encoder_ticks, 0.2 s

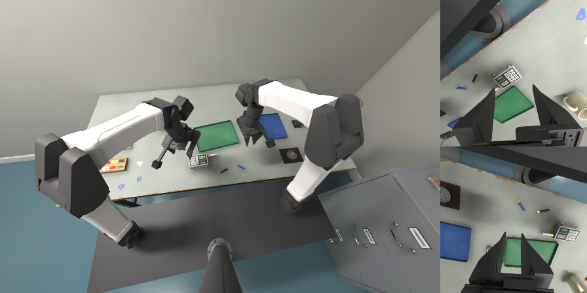R joints 17 12 101 68 88 10, 323 -205 176, -2 3 -100, -12 99 3, 30. L joints 37 17 94 62 90 7, 323 97 173, 10 -7 -99, 50 87 -2, 75. Camera 19 -12 729, 49 -9 -87, -18 -98 0
2242,2185,3191,2819,3051,2163,30,2466,2239,3119,2755,3071,2128,75

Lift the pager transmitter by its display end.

2259,2204,3220,2787,3048,2123,30,2484,2271,3121,2704,3053,2006,75
